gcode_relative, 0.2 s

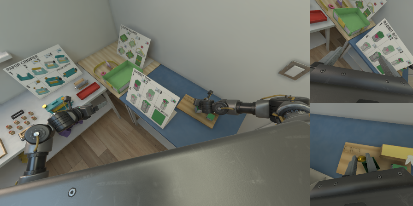R 507 -444 870, 60 -26 -76, -42 -91 -2, 26. L 538 251 1024, 68 -46 -56, -31 -88 35, 110. Camera 116 -14 1625, 51 -11 -85, -21 -98 0

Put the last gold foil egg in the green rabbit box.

T1 G91 G1 X-18.5 Y-6.5 Z-0.8 A0.3 B2.3 C2.2 S22.9
